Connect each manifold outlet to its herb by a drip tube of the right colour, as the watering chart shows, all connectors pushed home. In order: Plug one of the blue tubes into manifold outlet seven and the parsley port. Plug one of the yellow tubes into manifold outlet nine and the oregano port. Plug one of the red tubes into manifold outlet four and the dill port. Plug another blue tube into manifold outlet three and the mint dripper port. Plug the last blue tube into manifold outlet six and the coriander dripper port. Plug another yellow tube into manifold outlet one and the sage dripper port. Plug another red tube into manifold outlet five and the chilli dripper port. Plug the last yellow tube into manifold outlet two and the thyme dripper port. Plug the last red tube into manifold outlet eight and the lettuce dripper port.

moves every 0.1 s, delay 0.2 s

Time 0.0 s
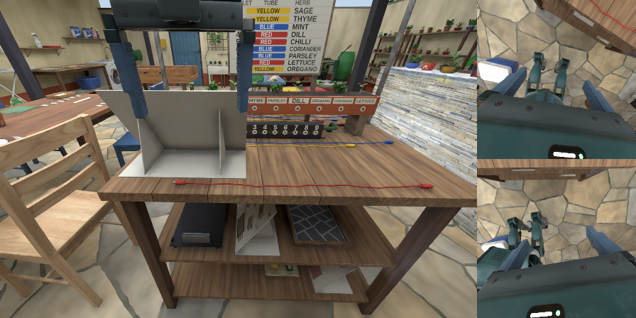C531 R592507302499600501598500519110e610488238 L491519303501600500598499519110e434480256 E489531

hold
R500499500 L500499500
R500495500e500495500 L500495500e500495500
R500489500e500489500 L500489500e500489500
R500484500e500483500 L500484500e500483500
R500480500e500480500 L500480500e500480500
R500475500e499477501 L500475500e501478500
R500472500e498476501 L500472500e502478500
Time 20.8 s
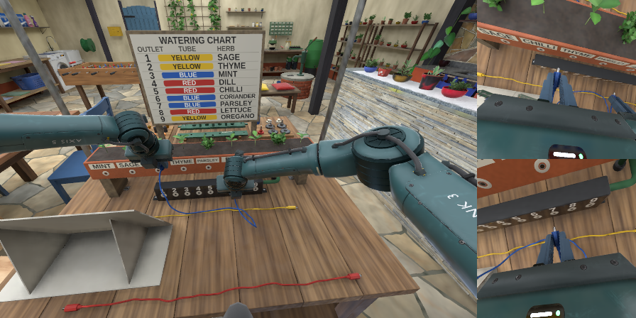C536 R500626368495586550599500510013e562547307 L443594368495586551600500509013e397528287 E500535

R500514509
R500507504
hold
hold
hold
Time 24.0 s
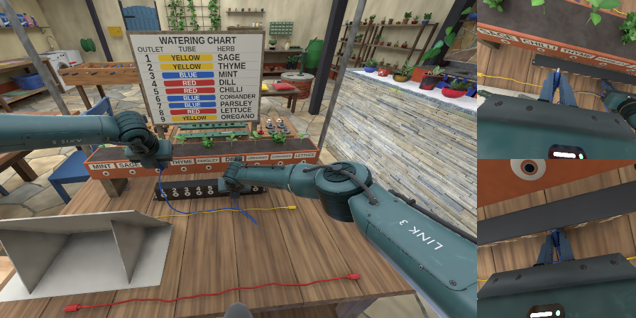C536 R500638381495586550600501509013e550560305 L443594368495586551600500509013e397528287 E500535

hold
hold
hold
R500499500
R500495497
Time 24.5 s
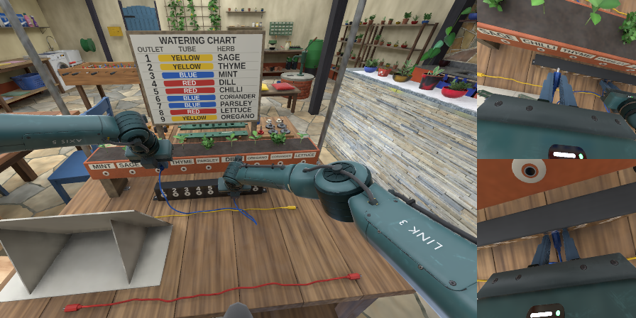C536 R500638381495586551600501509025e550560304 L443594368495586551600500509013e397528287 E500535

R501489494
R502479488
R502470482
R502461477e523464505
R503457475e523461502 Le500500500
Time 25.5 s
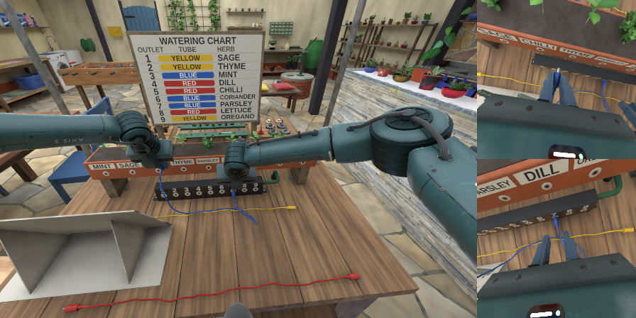C536 R502610365495586551600501509025e567537306 L444595368495586550600500509013e397528287 E500535

R540487496e537487490 L540500504
R548495501e539491488 L548499505
R550498504e540496486 L550501505
R546500505e534499487 L545506507
R538500504 L538512510
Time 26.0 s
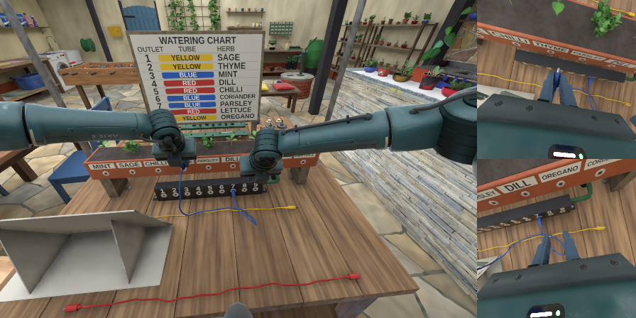C536 R521601361495586551600500509025e584528302 L462594370495586550600500509013e408527295 E500535

R526501503 L525519514
R516500502 L514526516501501500500
R507500501 L505529517
L501528516
L499521512
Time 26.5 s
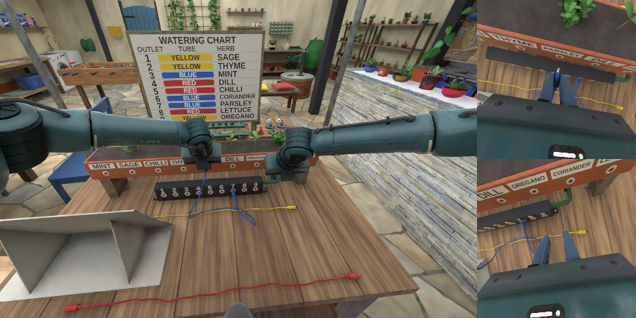C536 R536601363495586551600501509025e597528296 L477603377495586550600500509013e424532303 E500535

L499513508
L499506504
hold
hold
hold
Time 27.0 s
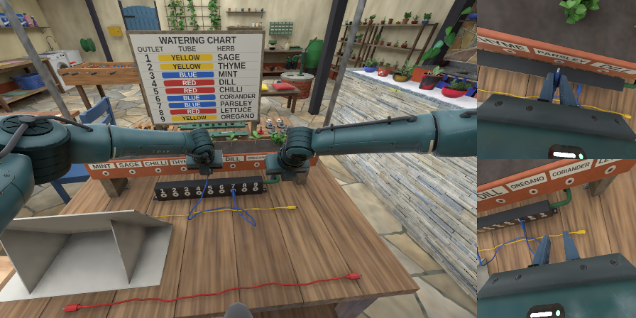C536 R536601363495586551600500509025e597528296 L476611381495586551600500509013e428539305 E500535

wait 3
L500502502500499499500
L500505504500498498500
L501504505
L500501506
L499500506
L499501506
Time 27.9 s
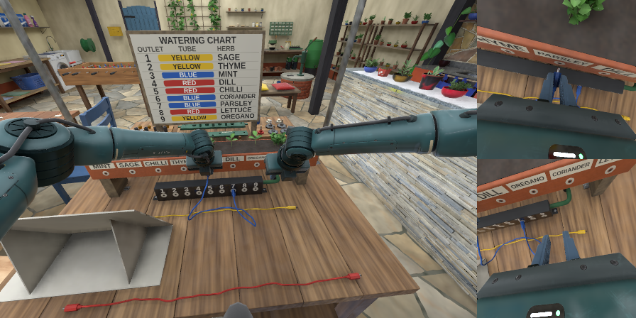C536 R536601363495586551600500509025e597528296 L476613383496586550599498510013e429540305 E500535

L499500508
L499500510
L499500513
L498500516
L498500518
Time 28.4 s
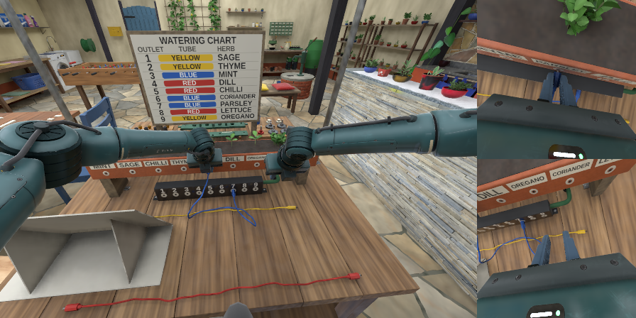C536 R536601363495586551600500509025e597528297 L476613386496587550599499510013e431542306 E500535

L498500518
L498500517
hold
L498500516
L498499514
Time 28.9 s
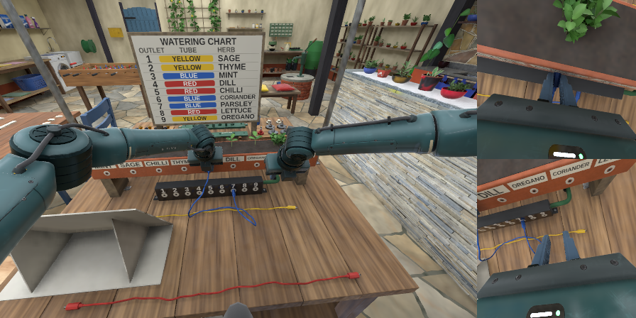C535 R536601363495586551600500509025e598528297 L476613388496588547599499510013e434544308 E500535

L499499510
L499499506
L500499503
L500499502e498494499
hold
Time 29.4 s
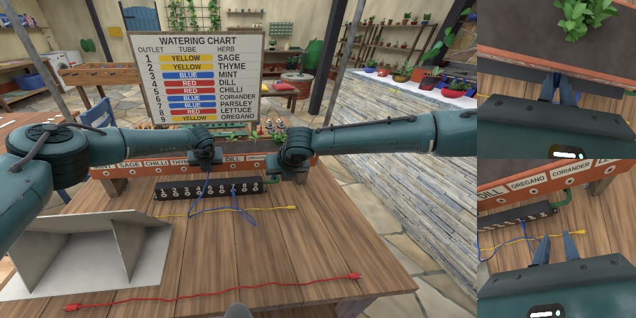C536 R536601363495586551600500509025e597528297 L476613387496587548599499510013e432543306 E500535

L500499502
hold
hold
L500499501501500500512
hold
hold
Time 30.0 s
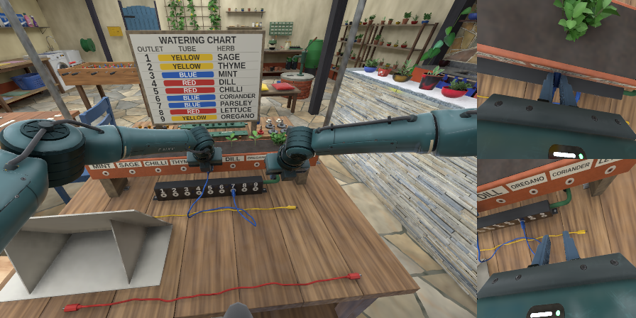C536 R536601363495586551600500509025e597528296 L476613387496587550599498510013e432541306 E500535

hold
L500498499
L501493496
L501485492
L501477487
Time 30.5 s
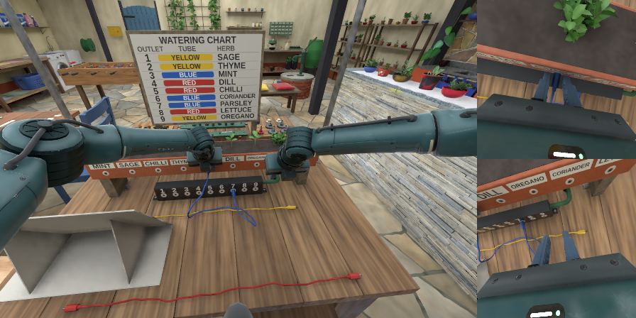C536 R536601363495586551600500509025e597528296 L476612387496586550599498510025e432541306 E500535

L501472484
L502470483
L501474485
L501481489
L500490494
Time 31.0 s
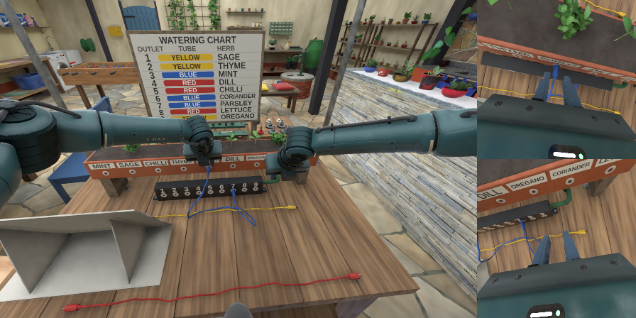C536 R536601363495586551600500509025e597528296 L477601380496586551599498510025e426533304 E500535

hold
hold
L500500500
hold
B499501495
B499505481
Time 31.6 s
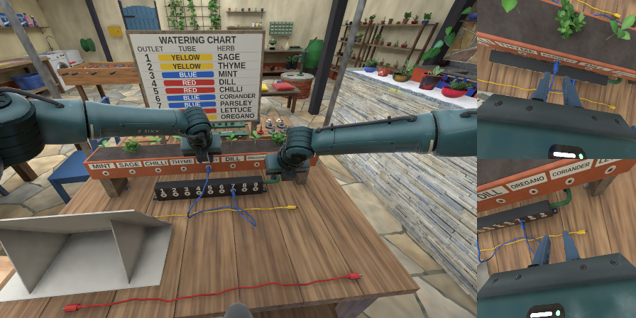C536 R536601363495586551600500509025e597528296 L477595377496586550599498510025e424529302 E500535

B498510463
B498513450
B497513449
B498510458
B498506477
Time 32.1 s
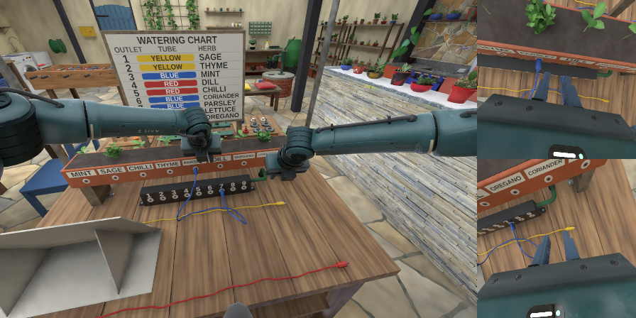C536 R536601363495586551600500509025e597528298 L477595377496586550599498510025e423529301 E500535

hold
hold
hold
hold
R500501501500502500505 L493501497500497500503
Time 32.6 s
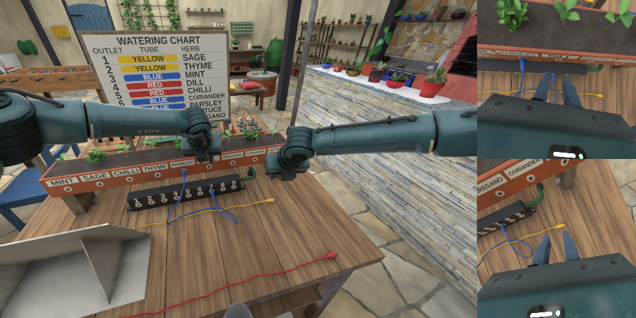C536 R536601363495586551600500509025e598528296 L477595377496586550599498510025e424529302 E500535

R500502502499504500500 L484503494499492499500
R500504503498508500500 L471505490498486499500
R500506504497511501500 L461508486498481499500
R500508505496514501500 L450510481497476498500
R500509506496516501500 L443511478496472497500
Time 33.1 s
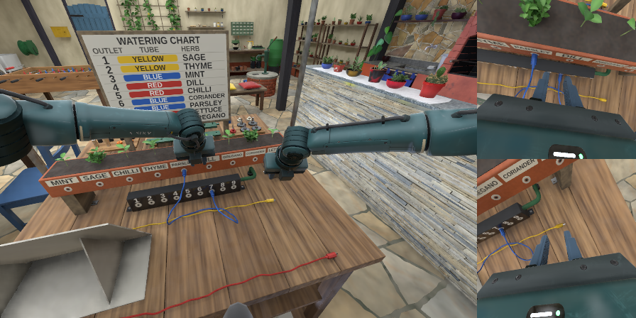C536 R536602364499587550600501501030e596529297 L468597374490587548597498524028e421529301 E500535

R500509506496517501500 L440511476496471498500
R500510506496517501500 L440512476496470498500
R500509506496516501500e481505508 L441512475496470498500e474501483
R500509506496516500500 L441512475496470498500
R500509506496517500500 L441511476497471498500
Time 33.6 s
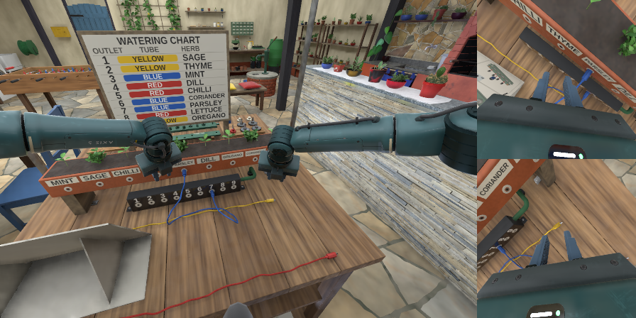C536 R536607367510590541596502472030e588532301 L439603363474591533573497568028e406530294 E500535

R500509506497517500500 L441512476497471499500
R499509506498516500500 L441512475497472500500
R499510506500515499500 L442512475498473502500
R500510507502514498500 L442513475499475503500
R500510507503513497500 L441513476499476504500e482514482
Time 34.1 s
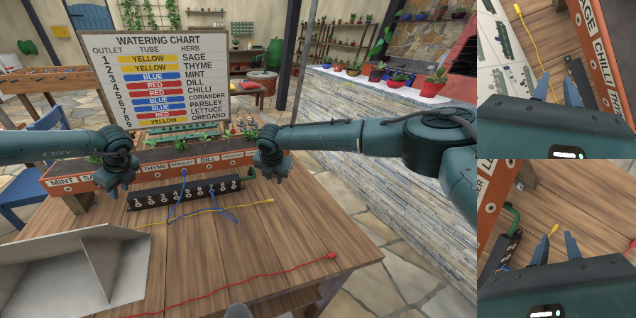C536 R536611370521593531583500445030e578536305 L408609350464593511529500596028e393532284 E500535

R500510507503513497500 L441513476499476505500e485513484
R499510507503514497500 L441513476500476506500
R500510508504514496500 L442513476500476506500
R499511507504513496500 L444513477500477505500
R499514506503511497500 L451516480500480505500e494516493
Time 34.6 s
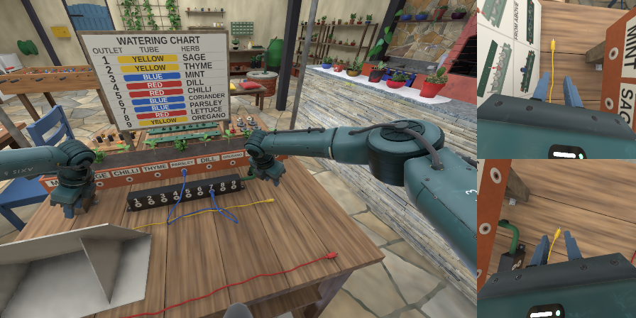C536 R535617374533590529567499426030e568542307 L378616337456590492485502599028e384538275 E500535

R500519504502509498500 L460521483500484504500
R500526503502506498500 L474527488500489503500
R500530502502503499500 L485530494500494502500
R500531501 L494530497
R500527500500501500500 L498527499
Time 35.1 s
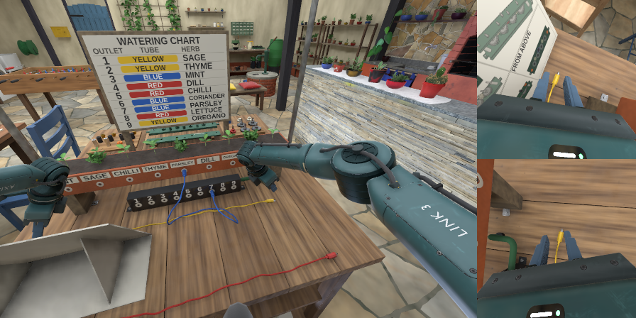C536 R535627376542587527554500416030e556551307 L357627329455587478456500590028e382546273 E500535

R499521500 L500521500
R500513500 L500514501
R500506500 L501507500
hold
R500500500
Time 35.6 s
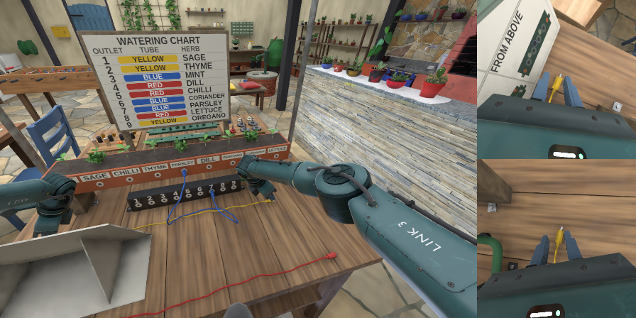C536 R535638376542587526553500415030e551561304 L356638328455586478456500590028e385552276 E500535

hold
hold
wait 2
R501506499e497500500 L502505505500498499500
R501511498 L504511510
R501513498 L504514508
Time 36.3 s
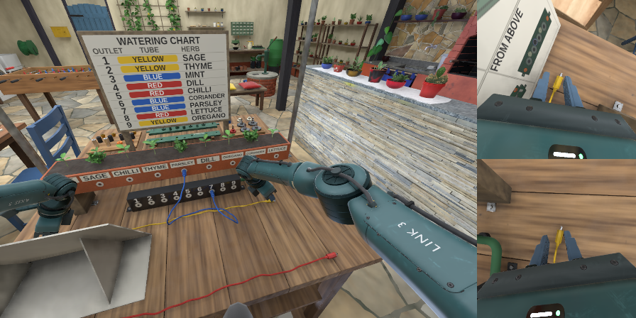C536 R535639376542587526553500415030e551562304 L356639328455586478455500590028e385552277 E500535

R500511499 L502511503500499500500
R500508499 L500508500
R499507499 L499507500
hold
R500501501
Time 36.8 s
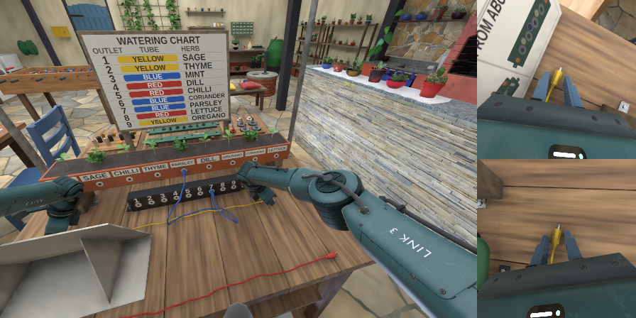C536 R536644375542587526553500415030e549564303 L357644331456587476453500588028e390557281 E500535

hold
R500500500500500500470 L501500500500500500472
hold
L500500500
hold
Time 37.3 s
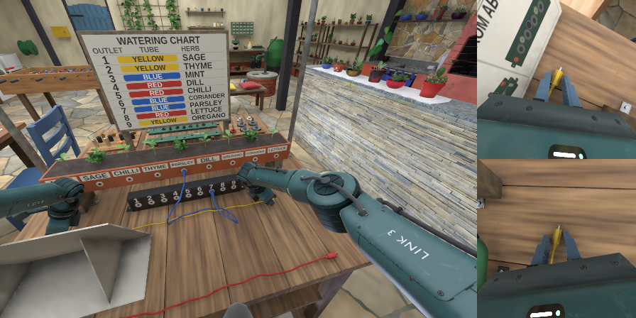C536 R536644376542587526553500415023e548565303 L357645331456587477453500588019e390557281 E500535

hold
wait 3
R501495500 L502495500
R501488500 L505488501
R503478500 L510477502
R504470499500499500500 L515469502500501500500
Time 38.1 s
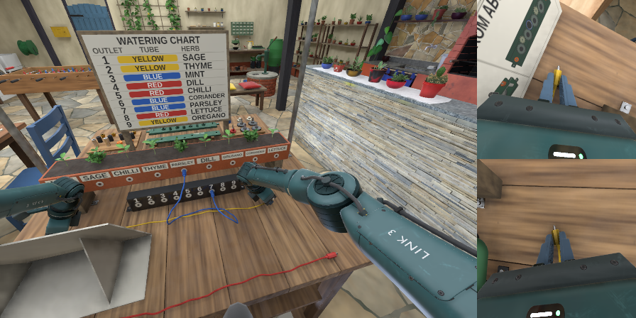C536 R536644375542587526553500415013e548565303 L357644331456587477453500588013e390557281 E500535

R505465499500498500500 L522461503500503500500
R506465499500497500500 L529456504500505500500e492473493
R508470498500496500500 L536454505499509500500
R509475498499495500500 L542455506499512500500
R510481498499493500500 L546457507500514500500
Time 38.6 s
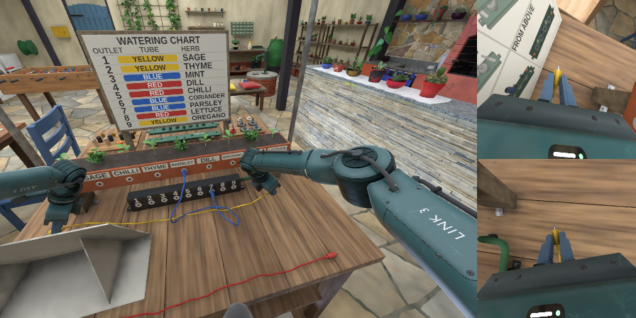C536 R538629375542586528555500417013e559552307 L367627332455587479457500590013e385547277 E500535

R510482499500492500500e519480499 L548457507500515500500e500490500
R510484498500492500500 L549460507499516500500e506481505
R510483498500492500500 L551464507499517499500
R511485498499491500500 L552472509500519499500
R512485499500490500500 L554481508500521500500
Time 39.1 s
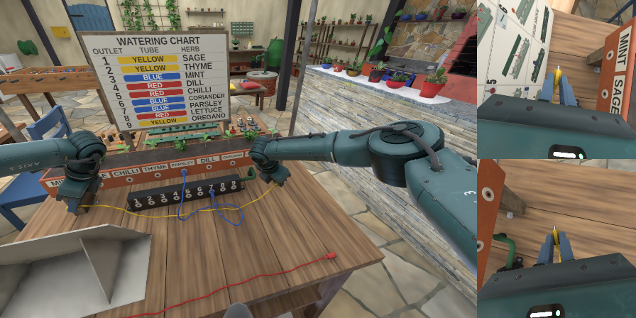C536 R543618374538586533565500424013e570541306 L390605335451587491482500598013e385537276 E500535

R511486498500489500500 L555491509499523500500
R511487498500488500500 L557498509499525499500
R511487498499487500500 L558503509500525499500e522495520
R512487498500487500500 L558504509500526500500e524494520
R511486498500487500500 L558503509500526500500
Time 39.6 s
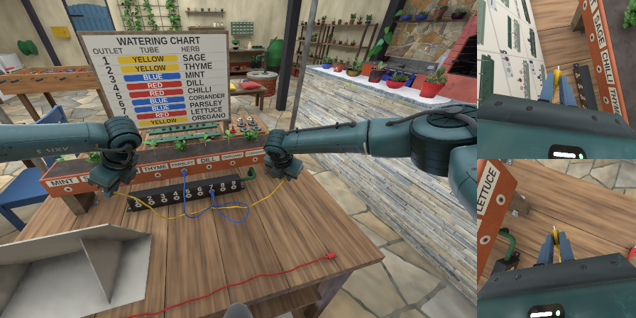C536 R548611373531586539578500438013e581535304 L418596339451587510521501598013e393531284 E500535

R511487498500487500500 L559503508500526499500
R511487498500488500500e520488489 L559503508500526499500
R511488498500488500500 L559503509500526499500
R511487498499487500500 L559503508500526499500
R511487497499487500500 L559504508500526499500
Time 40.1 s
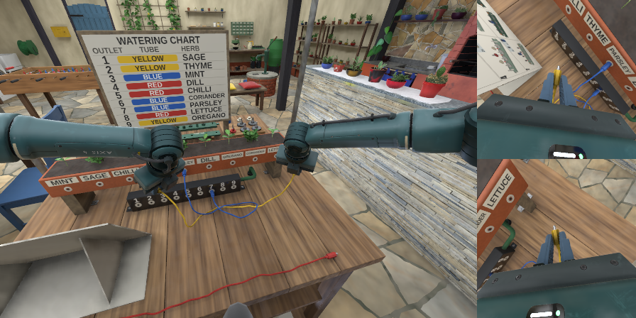C536 R554604372521586546591500457013e593529298 L449597344461587531563501578013e406529294 E500535

R511487497500487500500 L560503507500526500500
R511487497500488500500 L560503507500526500500
R511486498500488500500 L560503507500526500500
R511487497500488500500 L558503507500526499500
R510489498500489500500 L553502505500523499500
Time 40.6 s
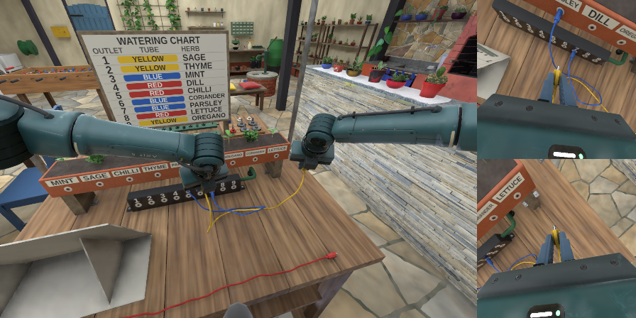C536 R560597370511586549598500479013e603526292 L480599348479587545591501541013e423530302 E500535

R508490498500490500500 L545502504500520499500
R506493498500493500500 L533501503500515500500
R504495499500495500500 L521501502500509500500
L510501501500504500500
hold
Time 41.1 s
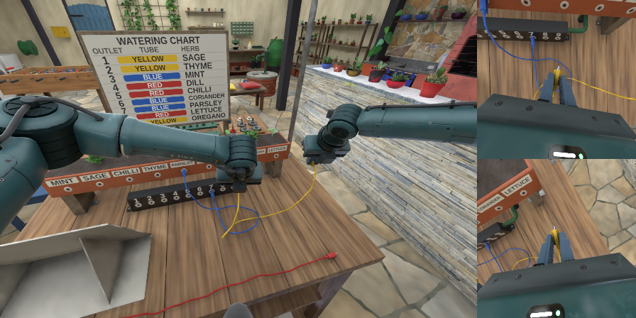C536 R564591369501586550600500498013e611525286 L505600350498587549600501503013e436533306 E500535

hold
hold
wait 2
B501497504
B502491510
B503483517
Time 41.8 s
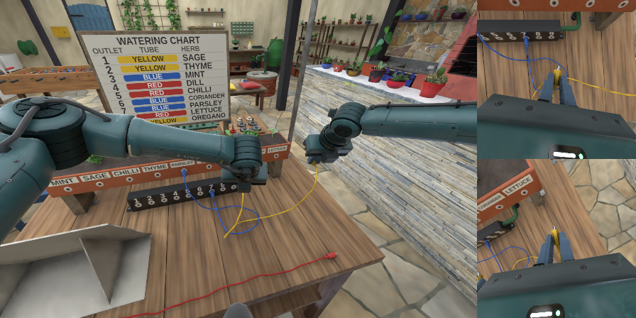C536 R565591369500586550600500500013e611526285 L508600350500587549600501500013e438533306 E500535

B504477524
B505472529
B506468534
B506465536
B506464537
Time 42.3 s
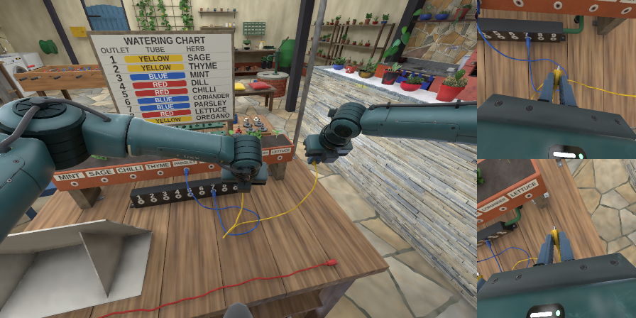C536 R565591369500586550600500500013e611526286 L508600350500587549600501500013e438533306 E500535

B506465537
B507467535
B506470532
B505475527
B503481521
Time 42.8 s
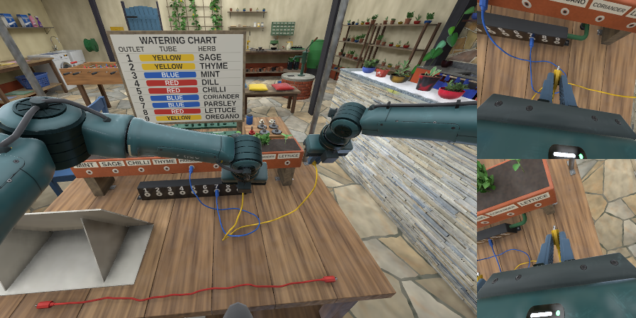C536 R565591369500586550600500500013e611526286 L508600350500587549600501500013e438533306 E500535

B502487513
B501494506
hold
hold
hold
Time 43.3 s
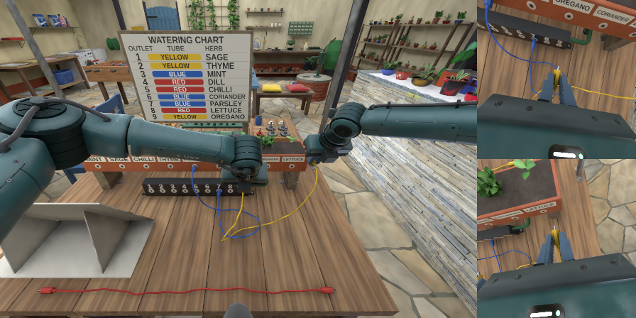C536 R565591369500586550600500500013e611526285 L508600350500587549600501500013e438533306 E500535

hold
hold
hold
hold
R500504502 L500504503
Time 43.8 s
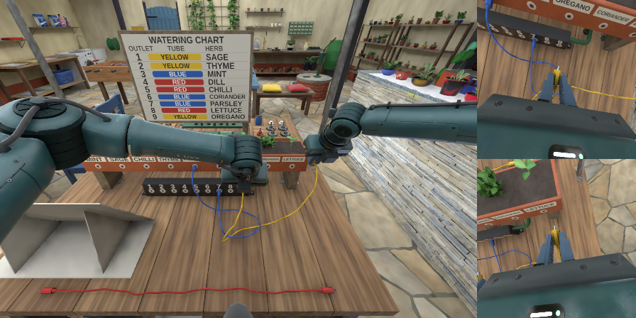C536 R565591369500586550600500500013e611526285 L508600350500587549600501500013e438533306 E500535

R501508505 L500510508
R501510507 L500519513
R500510506 L500524516
R500507505 L501530518501500499500
R500505503 L501533520
L500535520
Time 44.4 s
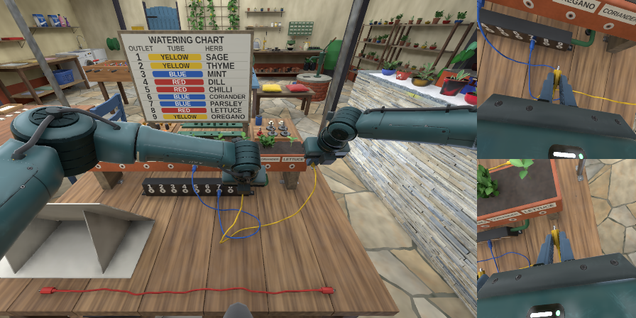C536 R565594371500586550600500500013e610527287 L508607355499587549600501500013e440538307 E500535

R500501501 L500535520
L500535520
L500534519500501500500
L500530517
L500525514
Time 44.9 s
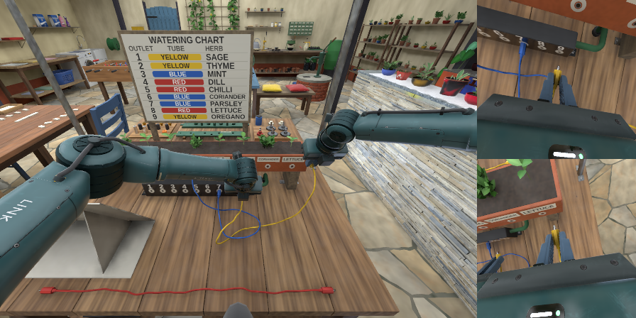C536 R565596372500586550600500500013e610528288 L508625366500587550600500500013e446550307 E500535

L500518511
L500512507
L500506503
hold
hold
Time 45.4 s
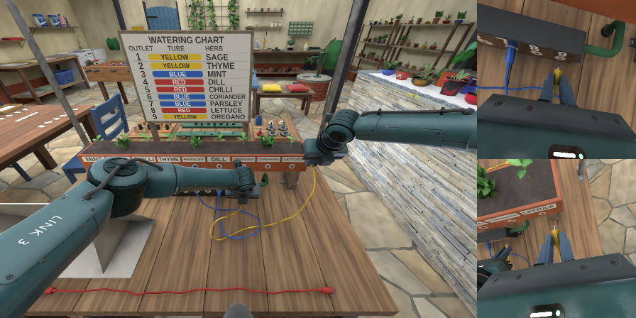C536 R565596372500586550600500500013e610528288 L508637373500587550600500499013e452559306 E500535

hold
hold
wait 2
L500500505500499500500
L500500509500498499500
L501500510
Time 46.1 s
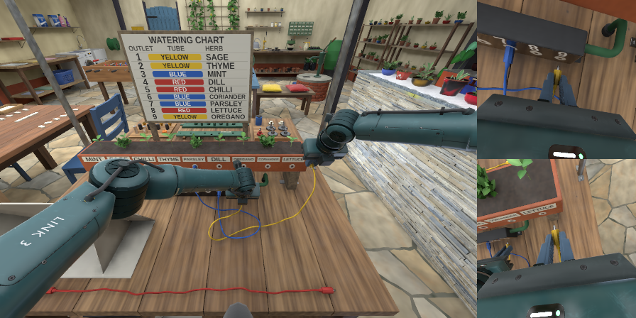C536 R565596372500586550600500500013e610528288 L508638373500587550600500499013e452559306 E500535

L500500508
L500500508
L499500510
L500500513
L499500516
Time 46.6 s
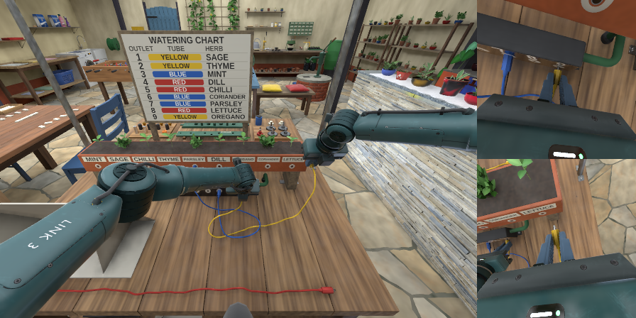C536 R565595372500586550600500500013e610528288 L508638378500587549600499501013e455561305 E500535

L499500519
L499501521
hold
hold
R501503503 L499499515
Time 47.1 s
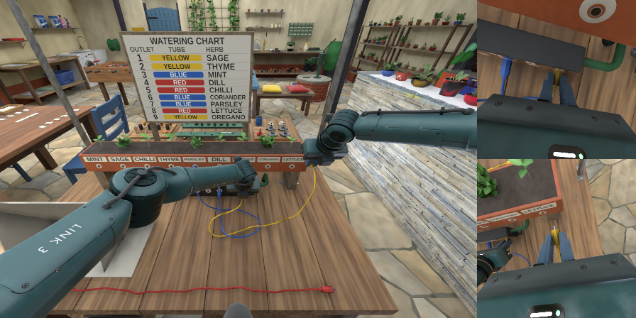C535 R565595373500586551600499500013e610528289 L508638380500589546600500502013e460563305 E500535

L499499514
L499499510
L500499506
L500499503
L500499502
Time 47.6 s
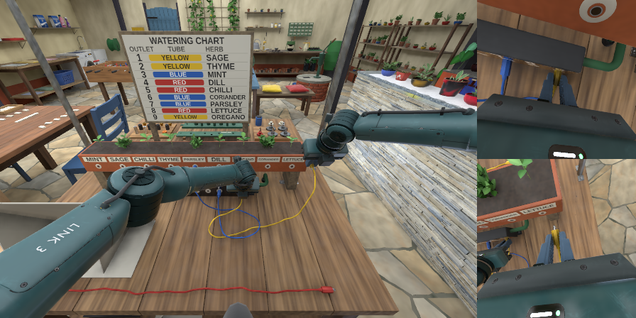C536 R565595372500586550600500500013e610528288 L508638380500588547600499501013e459563305 E500535

L500498501
hold
hold
hold
L500498501501500500512
hold
